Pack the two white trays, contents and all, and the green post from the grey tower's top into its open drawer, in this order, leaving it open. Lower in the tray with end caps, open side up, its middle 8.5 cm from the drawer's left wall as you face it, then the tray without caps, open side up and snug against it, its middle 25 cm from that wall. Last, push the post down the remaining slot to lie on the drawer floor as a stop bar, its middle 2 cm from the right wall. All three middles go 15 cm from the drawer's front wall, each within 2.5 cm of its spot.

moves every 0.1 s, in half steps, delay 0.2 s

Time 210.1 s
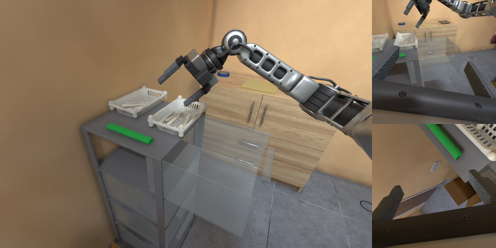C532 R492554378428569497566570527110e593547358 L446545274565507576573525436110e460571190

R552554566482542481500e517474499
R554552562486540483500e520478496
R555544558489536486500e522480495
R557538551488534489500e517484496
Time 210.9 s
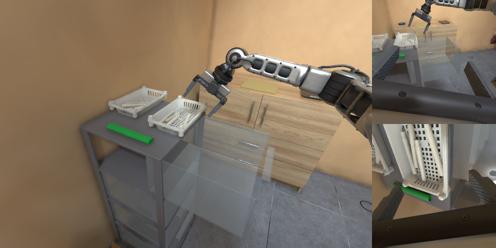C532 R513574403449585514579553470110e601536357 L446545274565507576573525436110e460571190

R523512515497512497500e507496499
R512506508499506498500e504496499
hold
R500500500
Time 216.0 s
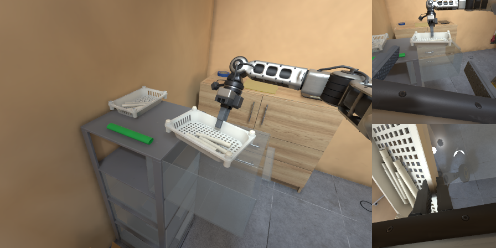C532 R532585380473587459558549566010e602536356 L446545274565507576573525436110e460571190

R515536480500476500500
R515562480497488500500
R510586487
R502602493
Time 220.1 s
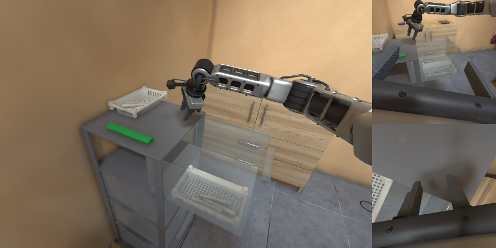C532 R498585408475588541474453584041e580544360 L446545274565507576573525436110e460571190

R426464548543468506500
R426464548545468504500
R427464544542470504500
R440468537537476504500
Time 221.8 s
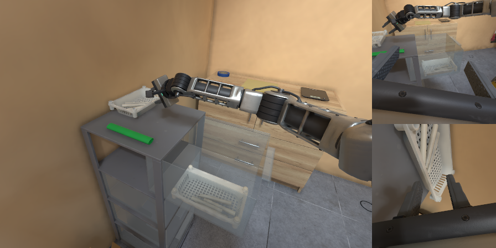C532 R468577426446550568453415525041e563553359 L446553274565507576573525436110e460579190

L500506500e498508501
hold
hold
hold
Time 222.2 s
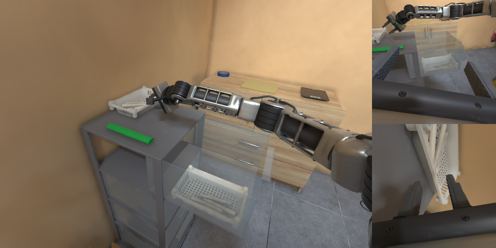C532 R468582426446550568453415525041e563559359 L446558274565507576573525436110e460584190

R484518521500500500491
R467534542500500500489
R464536545
R472526536500500500500
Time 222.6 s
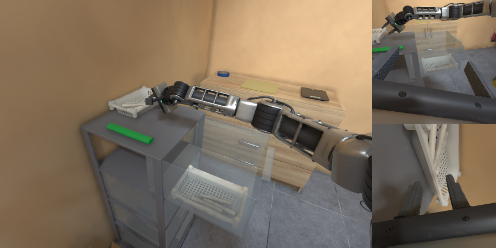C532 R465585430446550568453415525030e560559358 L446558274565507576573525436110e460584190

R476520530
R480520526500500500489
R496512511496498495500
R515504496491494492500
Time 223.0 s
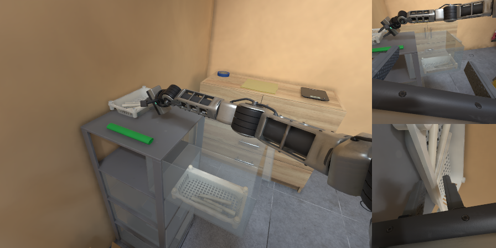C532 R459591437446550567453415525020e545559353 L446558274565507576573525436110e460584190

R530500486487492490500
R536504478484490487500
R539504475482488484500
R541506477479488484500
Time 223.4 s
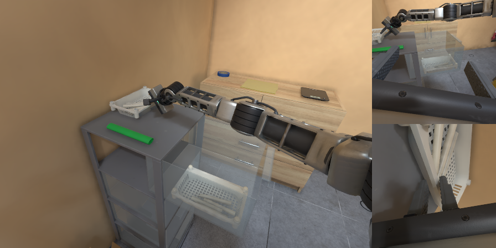C532 R463591436446558561447420529020e544558353 L446558274565507576573525436110e460584190

R541504477479488487500
R539504475480490485500
R539502475480490485500
R538502477479490487500
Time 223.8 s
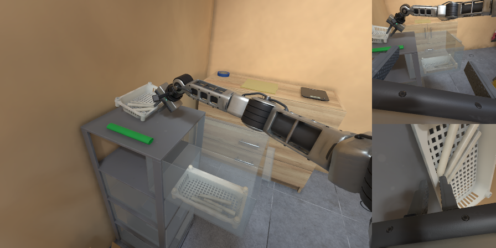C532 R472592431448572547436431535020e553557357 L446558274565507576573525436110e460584190

R541500477479490487500
R538502477479492487500
R533502481481494490500
R523504487486496493504
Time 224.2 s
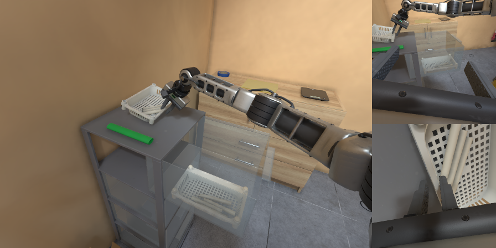C532 R480592425454583531427444539019e557554358 L446558274565507576573525436110e460584190

R504506499493498495500
R488512505
R485514504
R493512504500500500500
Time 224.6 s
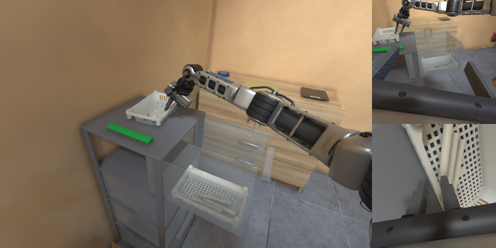C532 R483593424457587523423452541023e556553358 L446558274565507576573525436110e460584190

R497506503
hold
hold
R501500502500500500476
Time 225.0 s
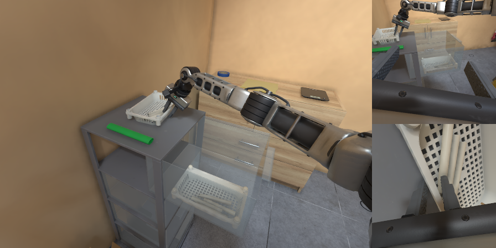C532 R482595424457588523423452541023e552552357 L446558274565507576573525436110e460584190

hold
hold
hold
hold
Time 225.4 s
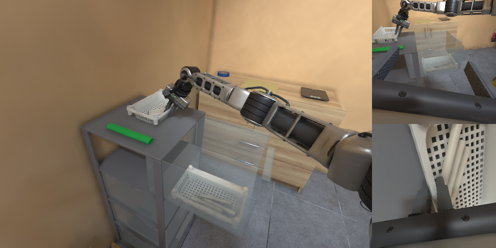C532 R482595424457588523423452541010e551552357 L446558274565507576573525436110e460584190

hold
R500498500 L500496500
R500486500e503488500 L500486500e500486500
R500470500e503472500 L500470500e500470500
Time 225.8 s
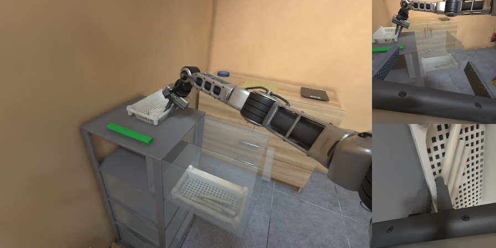C532 R482595424457588523423452541010e551552357 L446558274565507576573525436110e460584190

R500456500e503458500 L500458500e500458500
R500446500e501452502 L500450500e497454500
R498448501e501454502 L500450500e497456500
R500460500e500462500 L502460499e500462500
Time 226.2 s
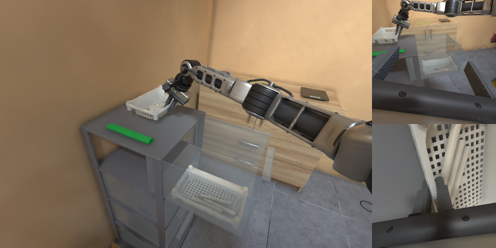C532 R482588424458588523423452542010e552547357 L446551274565507576573525436110e460579190

R500462500e500464500 L500462500e501462502
R499460498e501462502 L500462500e500460500
R499460498e501460502 L500460500e500460500
R500460500e501460502 L500462500e500460500
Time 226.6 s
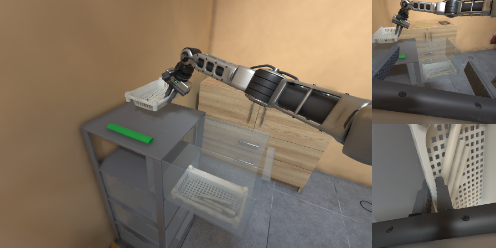C532 R482578424457588522423452542010e552538357 L446541274565507576573525436110e460569190

R501460502e500460500 L500460500e500460500
R501464502e500462500 L500464500e502462499
R500474500e502468499 L499474498e503466497
R499488498e501482502 L500488500
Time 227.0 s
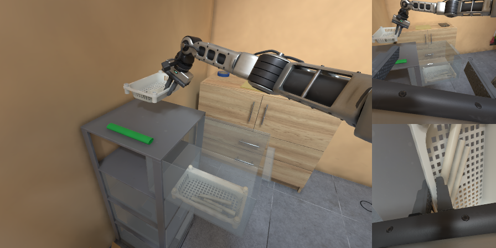C532 R482570424458588523423452542010e552529357 L446533274565507576573525436110e460561190

L500498500
hold
hold
hold
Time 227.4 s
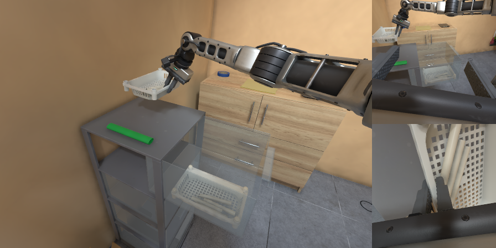C532 R482568424458588523423452542010e552524357 L446531274565507576573525436110e460556190

R509500495501508502500
R521506488501518502500
R533512478500528500500
R540512470500536500500
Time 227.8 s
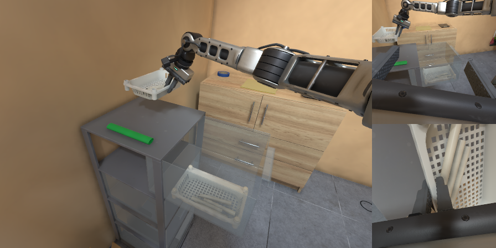C532 R483568423458587525425451545010e554525358 L445530274565507576573525436110e460556190

R542514466500538500500
R542514466498538501500
R541516469498538501500
R543516467498538501500
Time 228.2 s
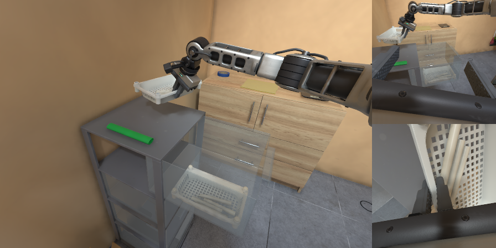C532 R492571417466587535439451563010e570528360 L446530274565507576573525436110e460556190

R543514467500538500500
R543514467500538500500
R543514467500538500500
R545516466498538501500
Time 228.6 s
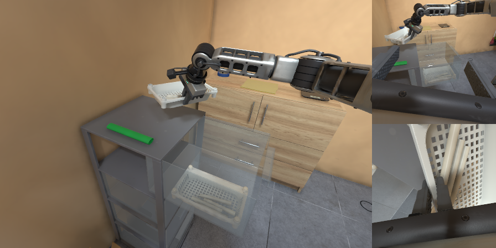C532 R501574410477587543460451577010e580528360 L446530274565507576573525436110e460556190

R545514466498538501500
R542514466500538500500
R542514466500538500500
R545516466499540498500
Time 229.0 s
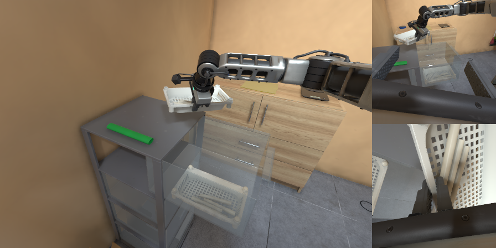C532 R511577403490587548484451586010e586528360 L446530274565507576573525436110e460556190

R546516465499540498500
R543514465500538500500
R543514465500538500500
R542516466500538500500
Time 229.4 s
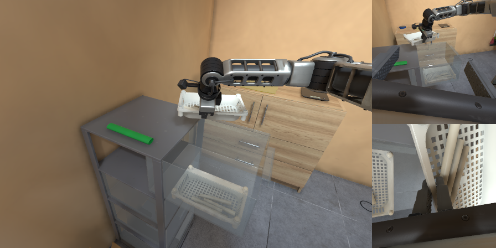C532 R520581395505588548509452587010e589528359 L446530274565507576573525436110e460556190

R539522468500538500500
R532528473500536500500
R528550477499524498500
R522574482499512498500
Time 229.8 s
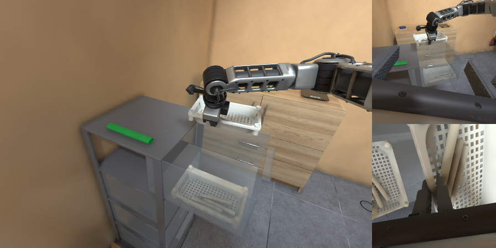C532 R529585388518588545534452581010e591529359 L446530274565507576573525436110e460556190

R514594491
R503604497
R500610500
R500610503
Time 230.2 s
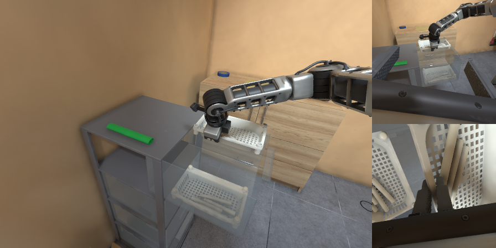C532 R533602385522588543541452578010e591532358 L446530274565507576573525436110e460556190

R500610503
R500610503
R500602503
R502588506
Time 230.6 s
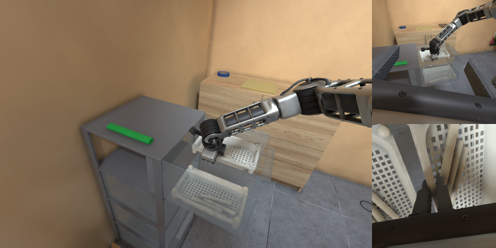C532 R533627385522588542541452578010e585542357 L446530274565507576573525436110e460556190

R506566511e474528487
R507548512
R505532512
R505524509502500499512
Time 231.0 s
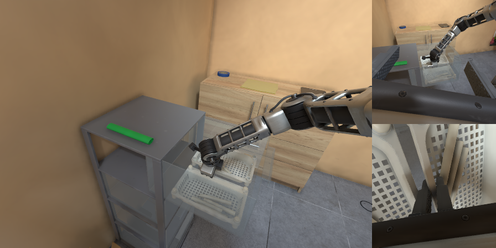C532 R534644387522588543541452578010e579552353 L446530274565507576573525436110e460556190

R504512507
R502502506500500500500
R503500503
R503496503
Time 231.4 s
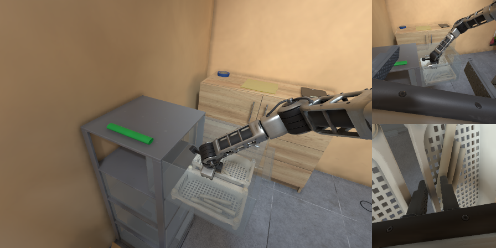C532 R535648389522587543541451577022e577554352 L446530274565507576573525436110e460556190

R499484496
R494472489
R492460484
R495456484
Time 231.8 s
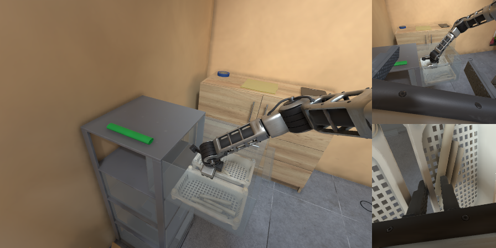C532 R535646389522588543541452578022e577553352 L446530274565507576573525436110e460556190

R517466502
R541482518
R550496526
R546506527
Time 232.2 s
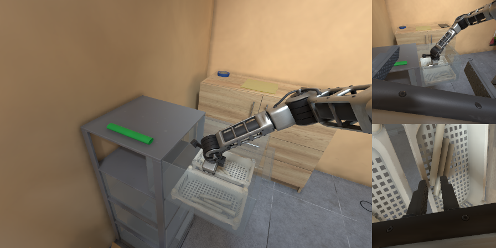C532 R537638388522587543541452577022e581549354 L446530274565507576573525436110e460556190

R528522518
R509534505
R494526487
R487508475
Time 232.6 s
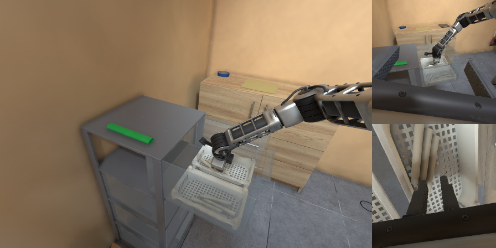C532 R545641392522588543541452578022e586546355 L446530274565507576573525436110e460556190

R486500473
R489500480
R494502489
hold
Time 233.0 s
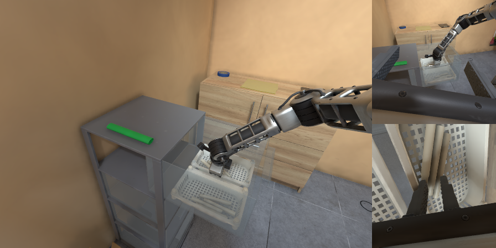C532 R542643388522587543541452577022e585549354 L446530274565507576573525436110e460556190

hold
hold
hold
hold
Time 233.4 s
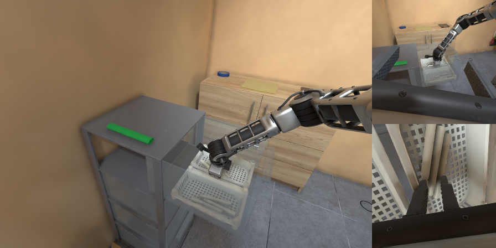C532 R542643387522588543541452577022e584549354 L446530274565507576573525436110e460556190

R499500498
R498500494
R498500494
R498502494
R496502495
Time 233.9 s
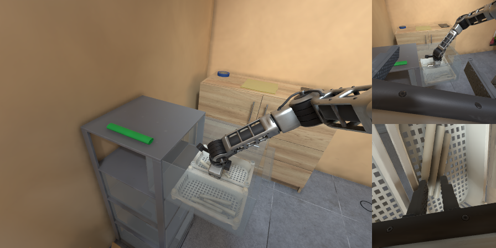C532 R542643386522588543541452578022e584549354 L446530274565507576573525436110e460556190

R496502493
R496500493
R496502493
R496500495
